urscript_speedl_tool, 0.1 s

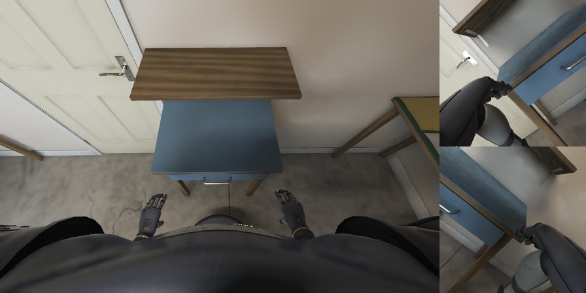R 255 759 114, -3 94 33, -8 -34 94, 96, tips 15 -13 123, 21 105 124, 4 106 125, -13 107 121, -27 101 104. L -253 798 109, 4 88 47, -7 47 -88, 96, tips 15 12 123, 21 -106 124, 4 -106 125, -13 -107 122, -27 -101 104. Base. Head 0 62. Camera 1601, 0 88 47, 100 0 0

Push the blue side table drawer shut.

halt
